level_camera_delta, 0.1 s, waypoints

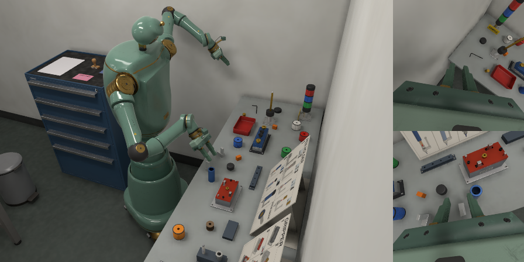R 35 1047 1222, 54 76 -35, -53 -1 -85, 40. L 165 880 1943, 65 76 2, 5 -1 -100, 19. Base. Camera 1157, -2 59 81, 100 4 0

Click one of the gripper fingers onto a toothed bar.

R501518503500500499500 L499500500501499500500 B500500500
